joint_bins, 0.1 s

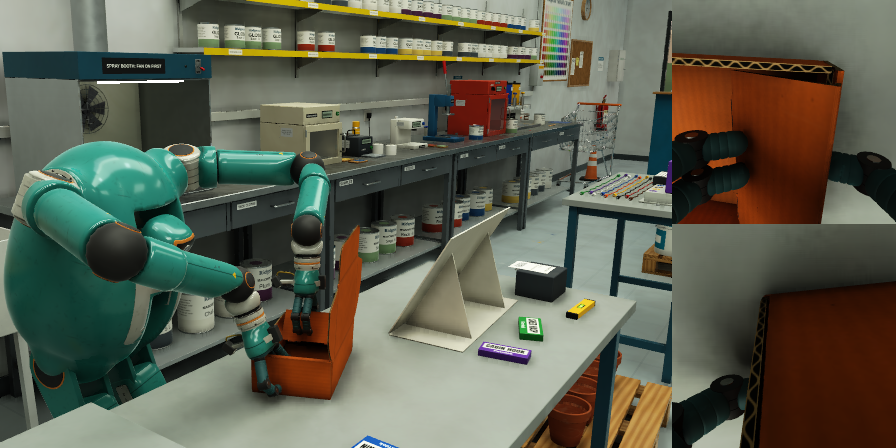R joints 86 52 -94 112 51 -62 -3, 477 -122 806, 38 5 -92, -10 99 2, 5, tips 0 -11 127, 12 10 129, -12 11 126. L joints 90 52 -88 107 83 -63 -7, 445 96 844, 6 -14 -99, -13 98 -14, 44, tips 0 31 129, 12 -30 130, -12 -29 130. Torso joints 469. Base. Camera 990 -1254 1438, -33 92 -23, 94 34 1

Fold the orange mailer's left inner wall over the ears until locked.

128 128 128 128 128 128 128 0 128 128 128 128 128 128 128 128 128 129 127 126 129 124 126 132 50 128 128 128 128 128 128 128 128 128 128 128 128 128
